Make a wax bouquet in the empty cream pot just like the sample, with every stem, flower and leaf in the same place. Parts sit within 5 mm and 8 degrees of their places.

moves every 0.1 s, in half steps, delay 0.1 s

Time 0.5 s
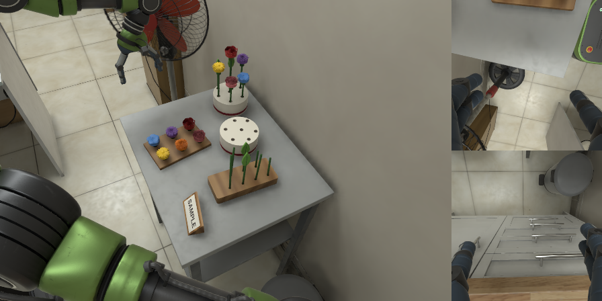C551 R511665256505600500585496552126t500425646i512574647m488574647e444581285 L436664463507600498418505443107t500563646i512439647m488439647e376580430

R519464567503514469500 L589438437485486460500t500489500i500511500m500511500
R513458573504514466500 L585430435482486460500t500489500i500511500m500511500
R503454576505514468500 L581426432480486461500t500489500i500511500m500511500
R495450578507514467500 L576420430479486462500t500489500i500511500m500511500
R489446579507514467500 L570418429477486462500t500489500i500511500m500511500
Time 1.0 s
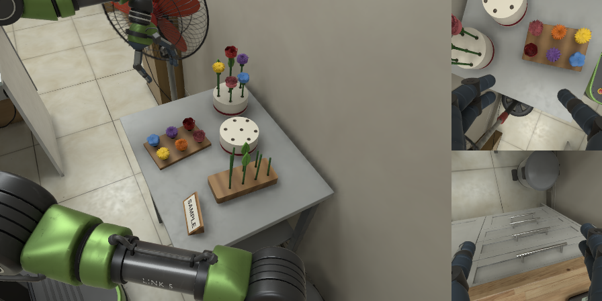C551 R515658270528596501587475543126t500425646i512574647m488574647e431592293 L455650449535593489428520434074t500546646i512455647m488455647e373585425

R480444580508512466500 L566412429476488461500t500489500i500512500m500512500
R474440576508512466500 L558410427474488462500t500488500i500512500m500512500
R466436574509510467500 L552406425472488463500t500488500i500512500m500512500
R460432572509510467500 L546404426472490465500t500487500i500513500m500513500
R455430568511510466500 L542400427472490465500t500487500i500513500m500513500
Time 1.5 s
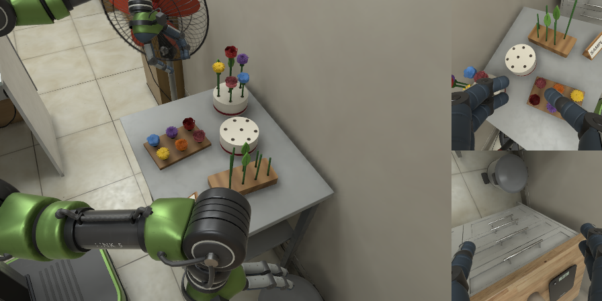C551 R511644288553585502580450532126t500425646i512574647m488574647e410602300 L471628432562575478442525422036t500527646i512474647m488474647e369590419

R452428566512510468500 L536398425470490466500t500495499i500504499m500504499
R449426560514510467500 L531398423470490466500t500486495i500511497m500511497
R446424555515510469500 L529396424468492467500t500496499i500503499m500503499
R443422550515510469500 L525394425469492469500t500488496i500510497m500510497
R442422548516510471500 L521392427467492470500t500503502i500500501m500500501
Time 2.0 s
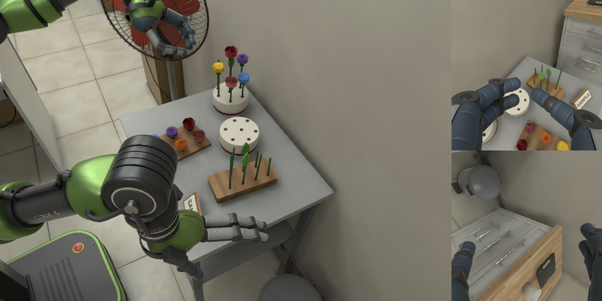C551 R502629300570571504569431522126t500425646i512574647m488574647e395606302 L479608417578554469453520414013t500515644i512484645m488484645e366593415

R442420544516510471500 L515392428466492471500t500495499i500504499m500504499
R442420539517508472500 L512390427465492469500t500504502i500497502m500497502
R445426533514508476500 L508394432466492471500t500504501
R452434524513506479500 L505402438468494475500t500505502
R462450519512504484500 L503422452473496481500
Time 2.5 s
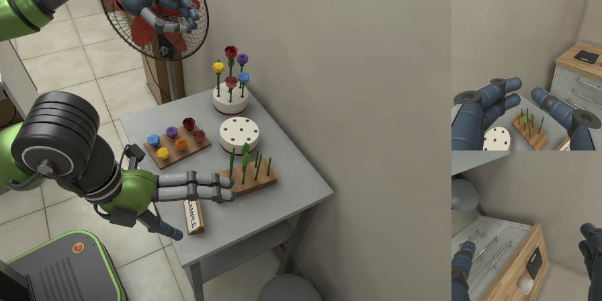C551 R490612309583556506555417509126t500425646i512574647m488574647e378607302 L482585401589529465461507408013t500515644i512485646m488485646e363596410

R475464512508502489500 L502444467481496486500
R485480506505502493500 L499468482
R493490504 L498484492
hold
hold
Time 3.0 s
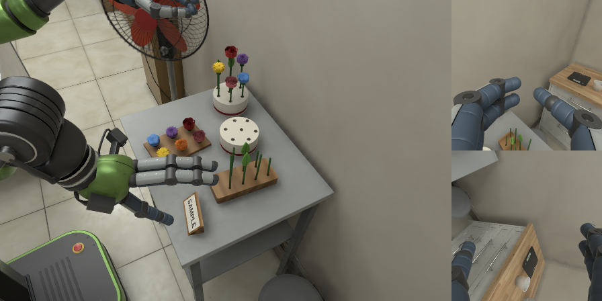C551 R486606311587549507549413504126t500425646i512574647m488574647e372606302 L483575396592518464464500407016t500517646i512484646m488484646e362597408

hold
hold
hold
R495498498 L495498498
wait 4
R497500499 L496500500
R497506499e503508501 L496506500e501508502
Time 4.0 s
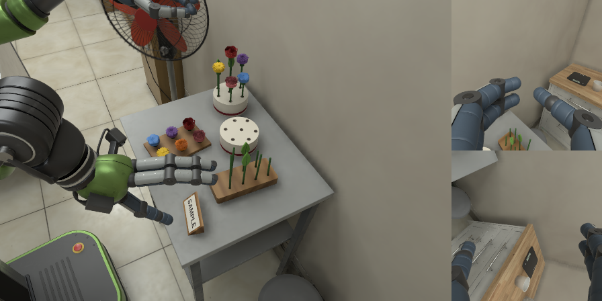C551 R486606311587549507549413504126t500425646i512574647m488574647e371606302 L483575396592518464463500407016t500517646i512484646m488484646e361597408

R496516500e503518501 L496516500e501518502
R496526500e504530500 L497526499e503528501
R497536502e504540500 L498536501e503538501
R498546501e503548501 L498546501e503546501
R498556501e500552500 L498556501e500552500
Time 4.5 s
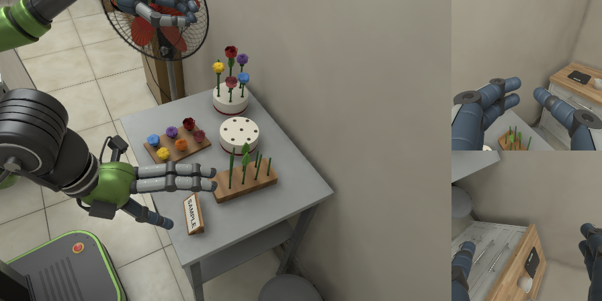C551 R486612311587549507549413504126t500425646i512574647m488574647e371611302 L483580396592518464463500407016t500517646i512484646m488484646e361601408

R497564499e496552500 L497564499e497554499
R497560499e497552499 L497560499e497554499
R497558499e500552500 L497556499e500552500
R497552499e502552499 L497550499e501552502
R497552499e502552499 L497552499e501552502
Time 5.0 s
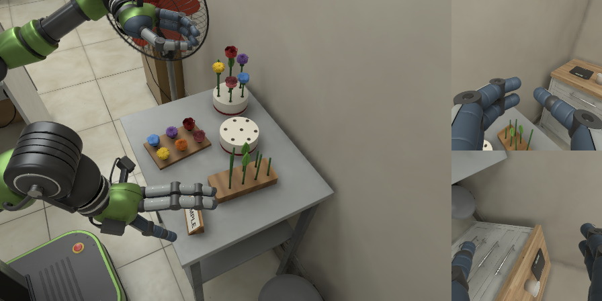C551 R486625311587549507549413504126t500425646i512574647m488574647e370622302 L483593396592518464463500407016t500517646i512484646m488484646e361612407

R497548499e504552500 L497548499e501552502
R497550499e503552501 L496550500e501552502
R497548499e504552500 L496548500e501552502
R497552499e502552499 L496552500e501552502
R497550499e503552501 L497550499e503552501
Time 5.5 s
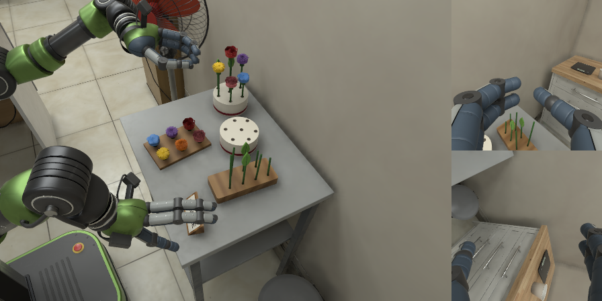C551 R486636311587549507549413504126t500425646i512574647m488574647e370633302 L483604396592518464463500407016t500517646i512484646m488484646e361624407

R498550501e504554500 L497550499e503552501
R498550501e504554500 L498550501e503552501
R498554501e502554499 L498552501e501552502
R497552499e502554499 L498552501e501552502
R496552500e502554499 L497552499e500552500
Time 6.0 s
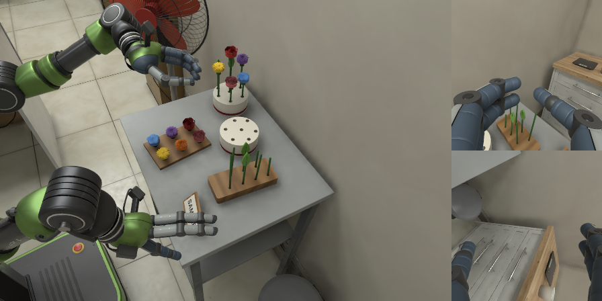C551 R486647311587549507549413504126t500425646i512574647m488574647e371644302 L483616396592518464463500407016t500517646i512484646m488484646e361635407

R496548500e504554500 L497550499e501552502
R497550499e503554501 L497550499e501552502
R497550499e503554501 L497550499e501552502
R497554499e502554499 L497554499e500552500
R498552501e502554499 L497552499e500552500
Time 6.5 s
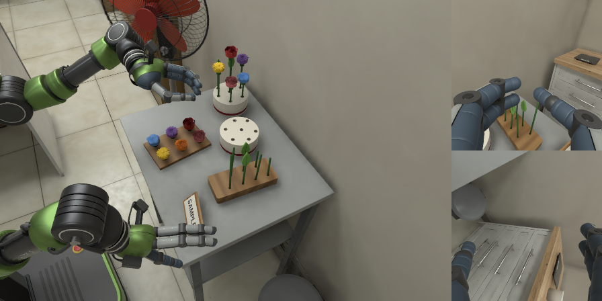C551 R486660311587549507549413504126t500425646i512574647m488574647e370658302 L483628396592518464463500407016t500517646i512484646m488484646e361649407

R498554501e502552499 L497552499e500552500
R498550501e503552501 L497550499e501552502
R497552499e503552501 L497550499e501552502
R497550499e504554500 L498550501e501552502
R497550499e504554500 L498550501e501552502
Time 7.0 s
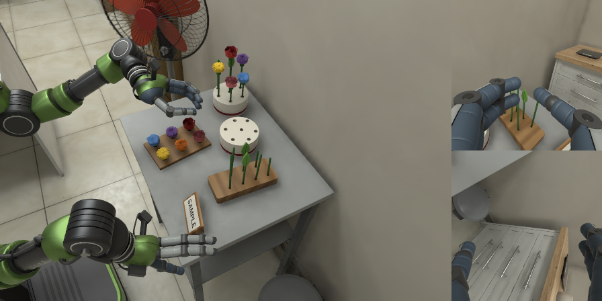C551 R486670311587549507549413504126t500425646i512574647m488574647e370667302 L483639396592518464463500407016t500517646i512484646m488484646e361658407

R497546499e507554501 L498546501e503552501
R497538499e510554501 L497540499e504550503
R498530501e510544501 L497528499e504540503
R498520501e507528501 L497518499e503526501
hold
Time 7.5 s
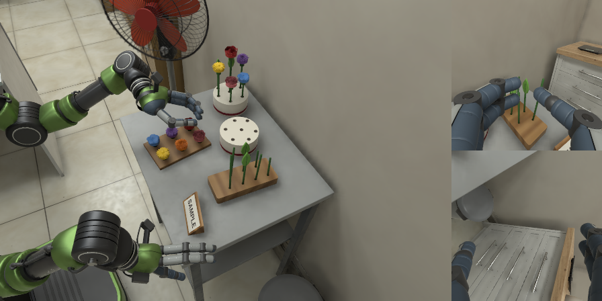C551 R486679311587549507549413504126t500425646i512574647m488574647e371679302 L483648396592518464463500407016t500517646i512484646m488484646e361669408

hold
hold
B501499500
B508496500
B521489500
L503504501 B535482500
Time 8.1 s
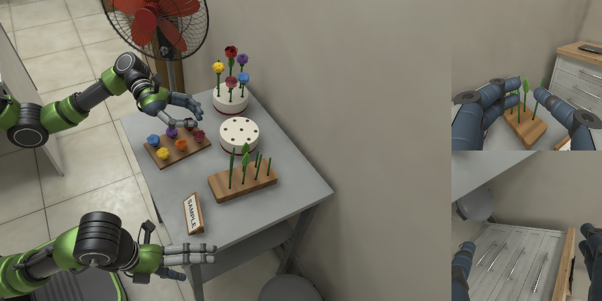C551 R486679311587549507549413504126t500425646i512574647m488574647e373680302 L483648396592517464463500407016t500517646i512484646m488484646e363670408

R509506500 B545477501
B550475501
B550474501
B545477500
B536481500
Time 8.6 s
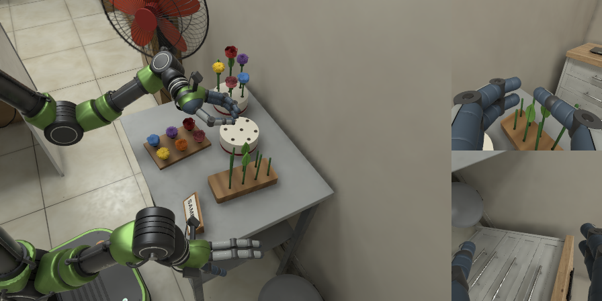C551 R516680315586550507550413504126t500425646i512574647m488574647e404680305 L513649399592518464464500407016t500517646i512484646m488484646e393670411

B523488500
B510495500
hold
hold
hold
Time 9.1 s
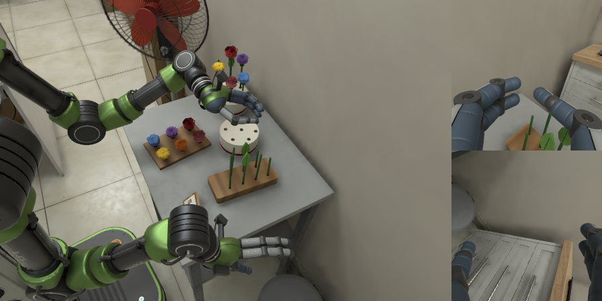C551 R524679315587549507549413504126t500425646i512574647m488574647e410680306 L521648400592518464464500407016t500517646i512484646m488484646e400671412

hold
hold
hold
hold
hold
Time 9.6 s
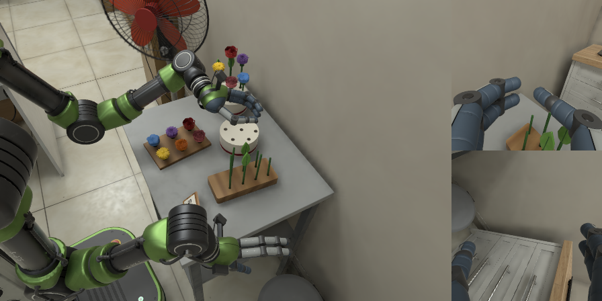C551 R525680315587549507549413504126t500425646i512574647m488574647e411680306 L522649400592518464464500407016t500517646i512484646m488484646e400670412

hold
hold
hold
L497496490500496500500
L493492479500488500500
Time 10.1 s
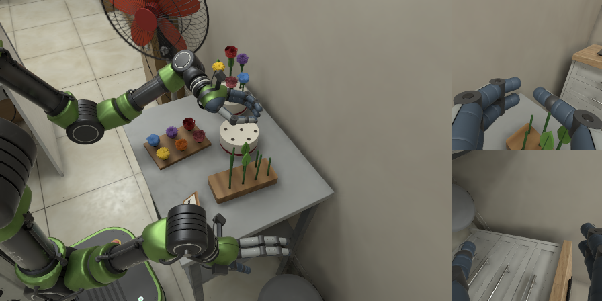C551 R525680315587549507549413504126t500425646i512574647m488574647e411680306 L522649400592518464464500407016t500517646i512484646m488484646e400670412

L490484466500478500500
L489476460500470500500
L487472457500464500500
L485474456499460498500
L483482457499456498500
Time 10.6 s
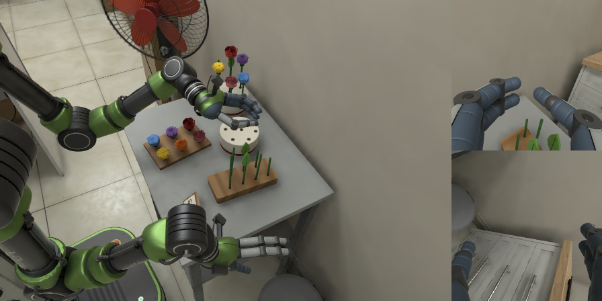C551 R525680315587549507549413504126t500425646i512574647m488574647e411680306 L521645394596518479479500402016t500517646i512484646m488484646e395673406

L479490459499456498500
L478504460499456498500
L476518461499458498500
L474538462500458500500
L472554463500458500500
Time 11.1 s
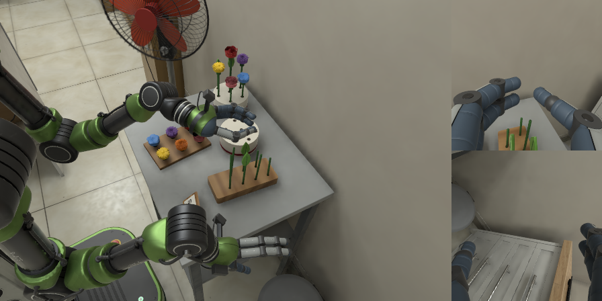C551 R525680315587549507549413504126t500425646i512574647m488574647e411680306 L517645385597518514514499401016t500517646i512484646m488484646e383678397

L472572465502456499500
L474586466501456497500
L478596469501458497500
L481602469501460497500
L484604472500462500500
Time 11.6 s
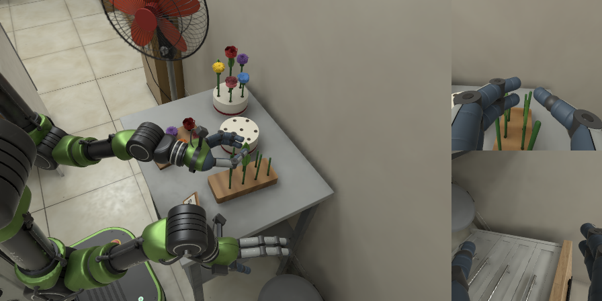C551 R525680315587549507549413504126t500425646i512574647m488574647e411680306 L512663379588518544545499410016t500517646i512484646m488484646e376679394

L487602477500466500500
L494582485499474498500
L501560493499484498500
L502532499
hold
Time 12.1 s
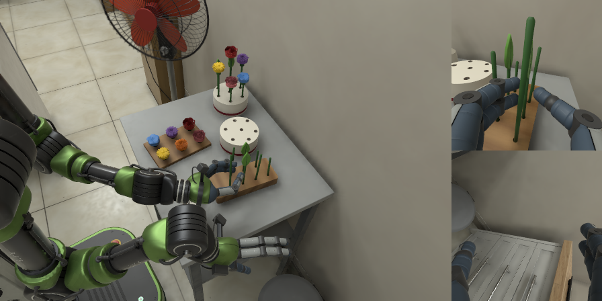C551 R525680315587549507549413504126t500425646i512574647m488574647e411680306 L510680375578517560561499421016t500517646i512484646m488484646e377679391

hold
L497500502
hold
hold
L506498506
L511500512
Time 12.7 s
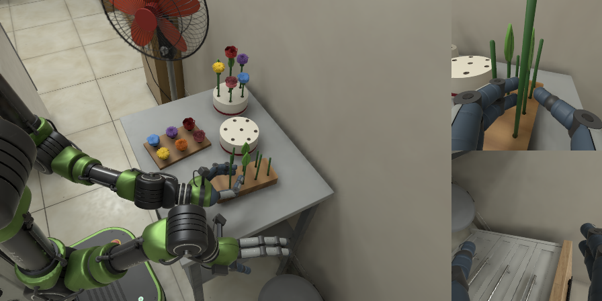C551 R525680315587549507549413504126t500425646i512574647m488574647e411680306 L510682375577518561562499421016t500517646i512484646m488484646e378678391

L519500517
L520502519
L521502518501498497500
L518502515
hold
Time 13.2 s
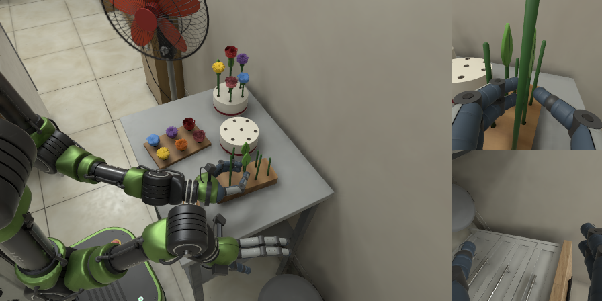C551 R525680315587549507549413504126t500425646i512574647m488574647e411680306 L515683379577517561562499422016t500517646i512484646m488484646e380678391

hold
L498498501
L498498501
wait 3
Lt500496500i500504500m500504500
Lt500495500i500505500m500505500
Lt500495500
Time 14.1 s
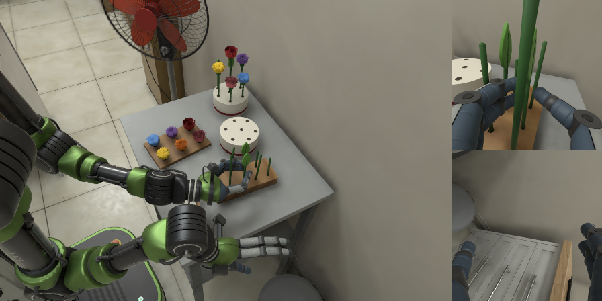C551 R525680315587549507549413504126t500425646i512574647m488574647e411680306 L516683379577517562563499422015t500516646i512485647m488485647e381678390

Lt500495500i500505500m500505500
Lt500495500i500505500m500505500
Lt500495500i500505500m500505500
Lt500498499i500501499m500501499
Lt500495497i500503498m500503498
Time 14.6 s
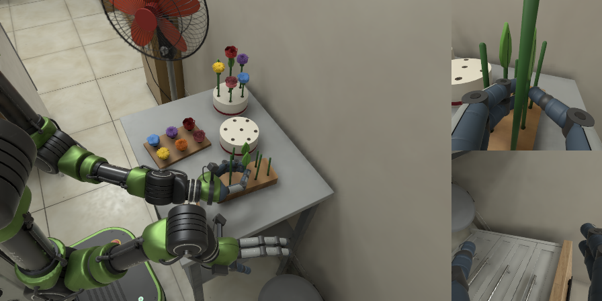C551 R525680315587549507549413504126t500425646i512574647m488574647e411680306 L516683379577517562563499422003t500511646i512491647m488490647e381678390

Lt500493496i500505497m500505497
hold
hold
Lt500496499i500504499m500504499
Lt500499500i500501500m500501500
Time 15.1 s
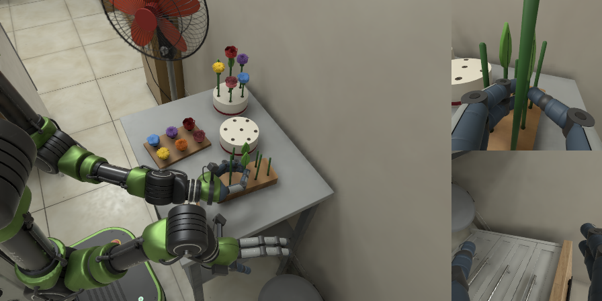C551 R525680315587549507549413504126t500425646i512574647m488574647e411680306 L516683379577517562563499422002t500509645i512491646m488491646e381678390

Lt500501500i500499500m500499500
Lt500502500i500498500m500498500
Lt500503500i500497500m500497500
Lt500504500i500496500m500495500
Lt500505500i500496500
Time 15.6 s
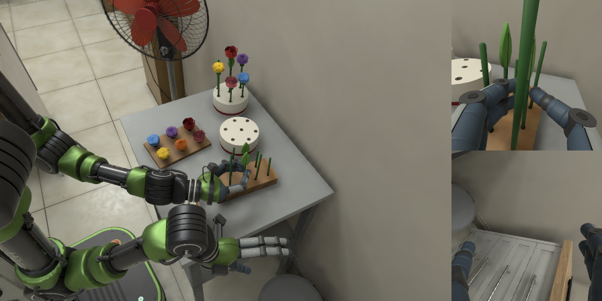C551 R525680315587549507549413504126t500425646i512574647m488574647e411680306 L516683379577517562563499422007t500512645i512488647m488488647e381678390

hold
Li500498500
hold
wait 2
L483498489
L470496480
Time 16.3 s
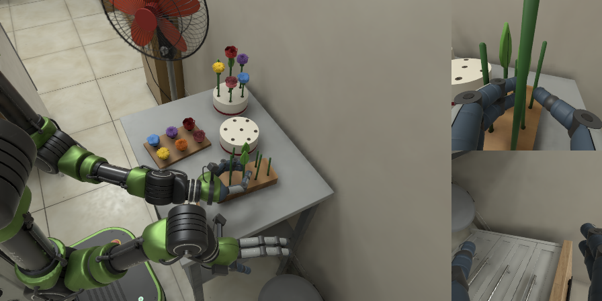C551 R525680315587549507549413504126t500425646i512574647m488574647e411680306 L516683379577517562563499422015t500517645i512484647m488484647e381678390

L465494474498502501500
L470492480
L480494488
hold
hold
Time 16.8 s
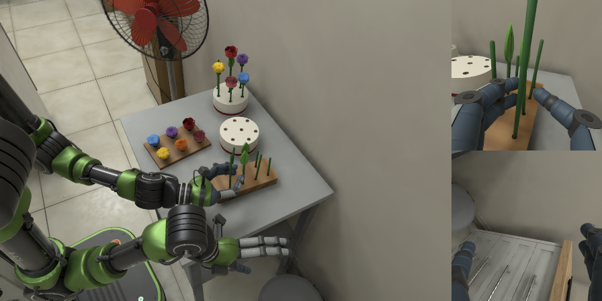C551 R525680315587549507549413504126t500425646i512574647m488574647e411680306 L510682375578518561562499421015t500517645i512484647m488484647e378678391

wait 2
L503500505499500498500
L510500513
L515502519495500496500
L519502522495500496500
L518502520495500496500
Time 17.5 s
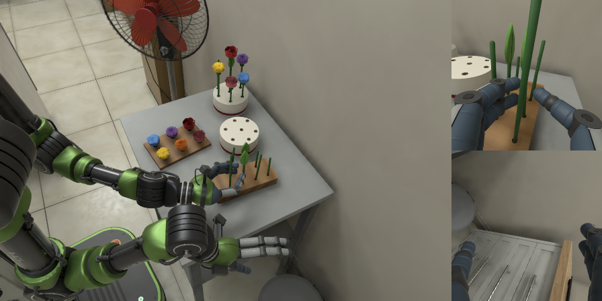C551 R525680315587549507549413504126t500425646i512574647m488574647e411680306 L512683377578517561562497422015t500517645i512484647m488484647e378678391

L515502519495500496500
L509500511
hold
hold
hold
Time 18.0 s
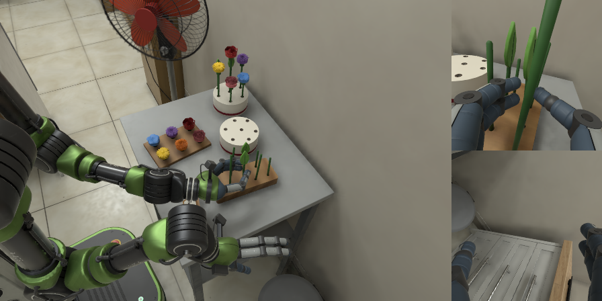C551 R525680315587549507549413504126t500425646i512574647m488574647e411680306 L515683380578517560562493422015t500517645i512484647m488484647e380678391

L498500501t500496500i500505500m500505500
Lt500495500i500506500
Lt500495500m500506500
Lt500495500i500506500m500506500
Lt500495500i500506500m500506500
Lt500499500i500506500m500501500
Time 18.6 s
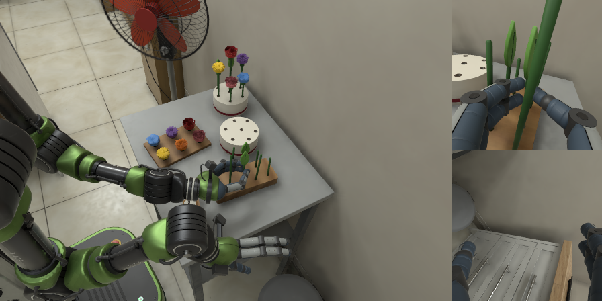C551 R525680315587549507549413504126t500425646i512574647m488574647e411680306 L515683380578517560562493422005t500511646i512490647m488490647e380678391

L498498501t500497498i500503498m500503498
Lt500493496i500504497m500505497
hold
Lt500492497i500505498m500506498
L497488502t500493498
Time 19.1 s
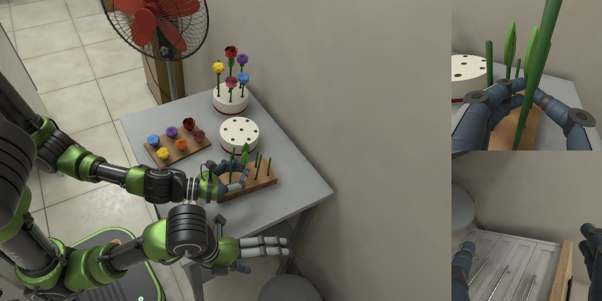C551 R525680315587549507549413504126t500425646i512574647m488574647e411680306 L515683380578517560562493422002t500510645i512492647m488491647e380678391

L497472502t500494498
L495454503
L495442503
L491426500
L487406498502500499500
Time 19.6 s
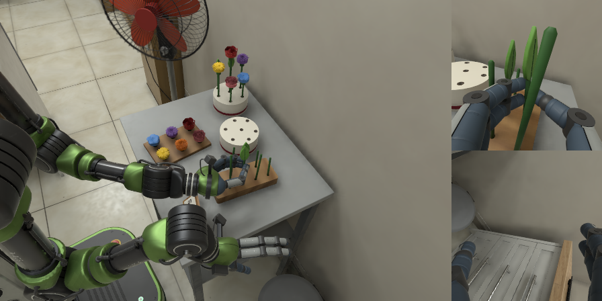C551 R525680315587549507549413504126t500425646i512574647m488574647e411680306 L515677380578517560562493422002t500510645i512492647m488491647e380678391

L481388503502504499500
L478376514502510499500
L477380533502520499500
L478392551503530498500
L481416572504538500500
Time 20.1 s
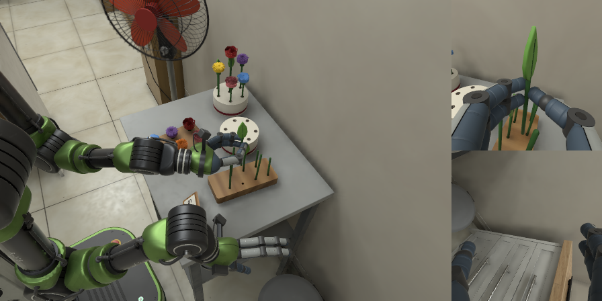C551 R525680315587549507549413504126t500425646i512574647m488574647e411680306 L512655382581517556558494419002t500510645i512492647m488491647e380678392

L487440592504542500500
L493466607503544498500
L501494618505544497500
L509518623504542495500
L516538624503540496500
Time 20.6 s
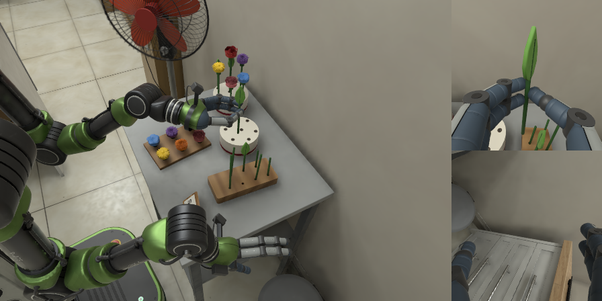C551 R525680315587549507549413504126t500425646i512574647m488574647e411680306 L511644404595516528529497404002t500510645i512492647m488491647e378679401

L520552619503538496500
L526564613503536498500
L530572607503536498500
L532576599502534499500
L529572582502528499500
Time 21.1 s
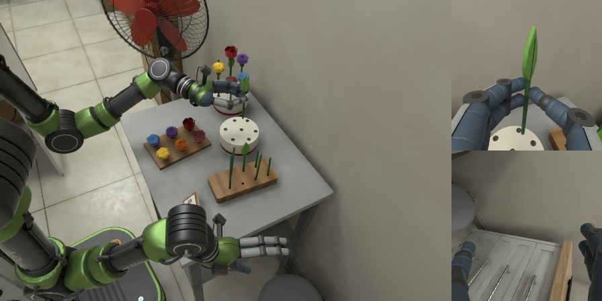C551 R525680315587549507549413504126t500425646i512574647m488574647e411680306 L516656426599514504504499400002t500510645i512492647m488491647e385676410

L521560559502520499500
L512544534502512499500
hold
hold
L500500500
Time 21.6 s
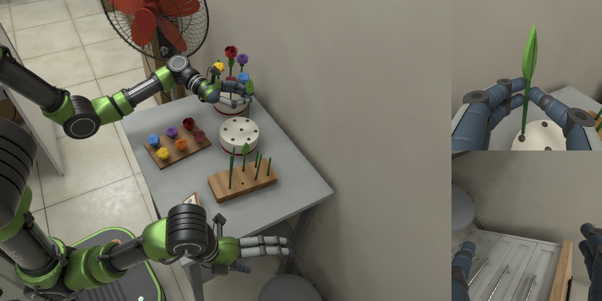C551 R525680315587549507549413504126t500425646i512574647m488574647e411680306 L520668438599513489489500401002t500510645i512492647m488491647e393672419

hold
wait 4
L499498498
hold
hold
hold
